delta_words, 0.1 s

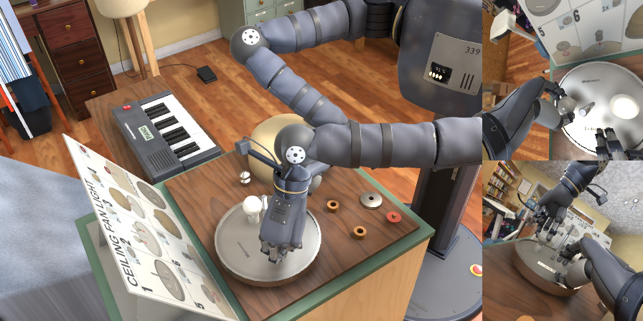R 36 717 617, -48 73 -48, -60 -67 -43, 19, tips 14 30 124, 23 64 125, 6 64 125, -10 40 66, -21 39 60. L 18 687 515, 18 94 28, 48 -33 81, 31, tips 22 -24 124, 23 -73 126, 5 -68 125, -10 -43 56, -22 -42 51. Camera 778, -6 67 74, 100 9 0

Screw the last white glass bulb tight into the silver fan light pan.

R left 2 down 9 tipaway 1 open 23t499477502i500500501m500500501r500500500l500500500 L left 3 down 1 away 2 tipaway 1 cw 26 close 31t492477493i499517496m501509497r500500500l500500500
